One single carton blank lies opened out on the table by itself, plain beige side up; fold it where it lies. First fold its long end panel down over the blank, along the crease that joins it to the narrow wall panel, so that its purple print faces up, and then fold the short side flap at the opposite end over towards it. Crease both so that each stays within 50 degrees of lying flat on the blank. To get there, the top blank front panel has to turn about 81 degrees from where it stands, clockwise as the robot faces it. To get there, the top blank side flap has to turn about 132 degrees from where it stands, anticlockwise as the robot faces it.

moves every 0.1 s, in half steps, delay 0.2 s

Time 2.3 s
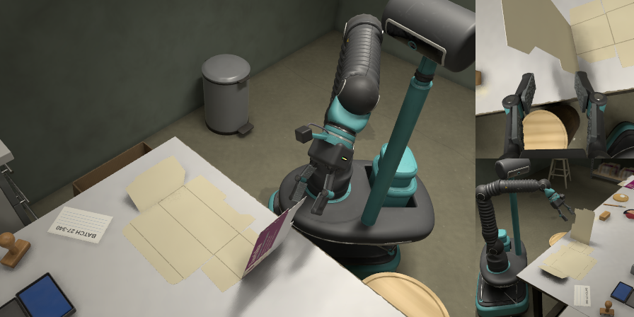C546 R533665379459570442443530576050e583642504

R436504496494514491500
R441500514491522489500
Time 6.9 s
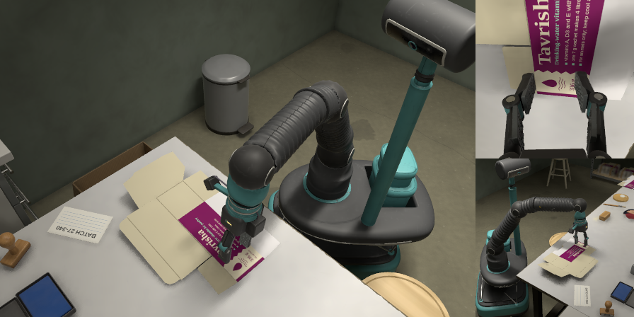C546 R498689368488599492569514571050e553657454

R437476580471486492471
R435482579475488494500
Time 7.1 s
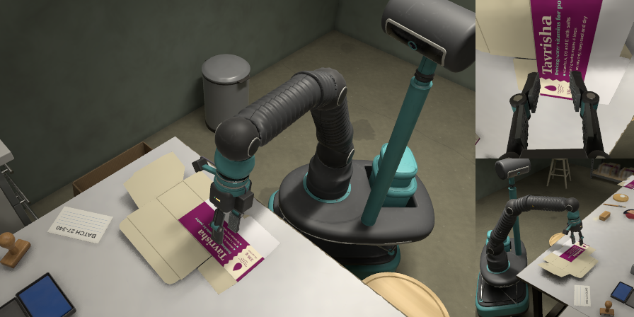C546 R491683378492598480566520572029e553653463

R434486578478490494500
R434488578478490494500
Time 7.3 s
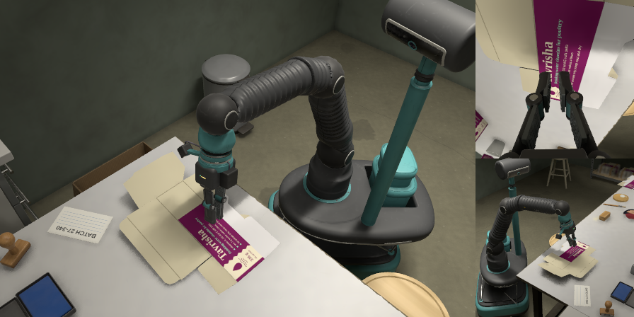C546 R485680386496595470563526573010e552651470

R429490577480490493500
R427492576480490493500
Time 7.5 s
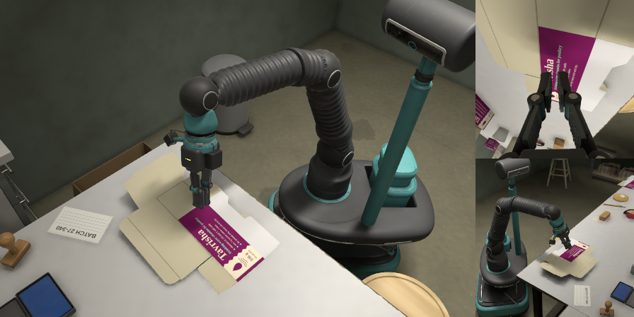C546 R478678394500592461561531573001e550650475

R426494575482490494500
R427494576484490495500
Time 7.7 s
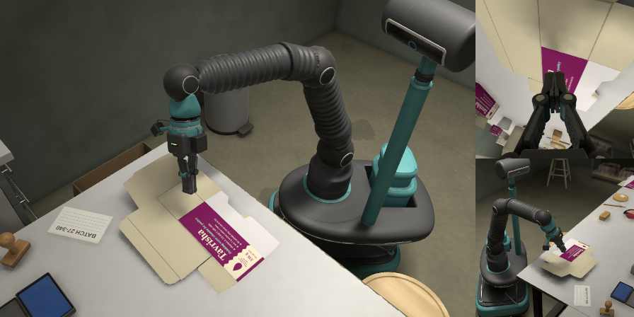C546 R470677402504589454559535573000e547650479

R429498574485490494500
R429500574485490494500
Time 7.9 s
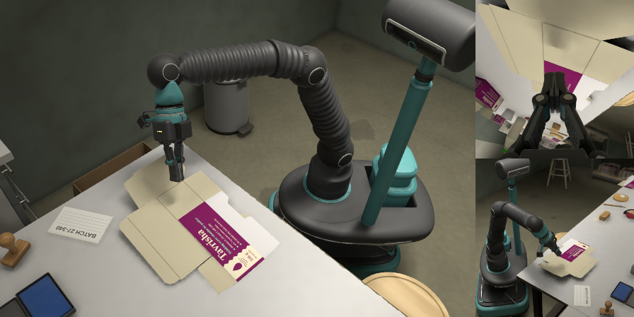C546 R462676410508585448557539572000e542652481

R431508571486490495500
R436516567489490495500
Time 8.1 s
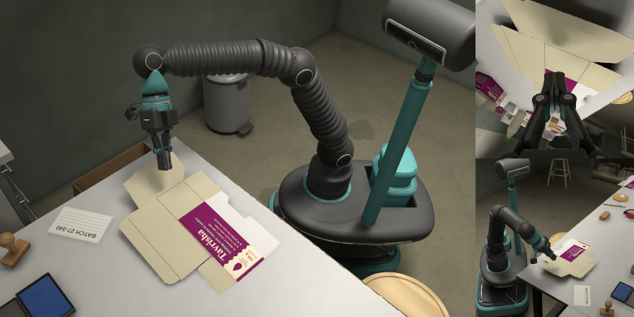C546 R455676418512582444555542572000e535654483

R450520552492492494500
R466518537495494496500
